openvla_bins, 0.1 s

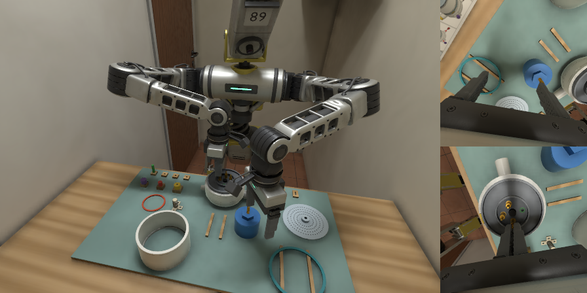R -5 83 751, -1 85 53, -20 52 -83, 3. L 96 173 557, -1 85 53, -31 -51 80, 92. Base. Camera 583, 1 -85 -53

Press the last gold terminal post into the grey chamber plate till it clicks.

128 130 129 128 128 128 1 128 128 128 128 128 128 214 128 128 128
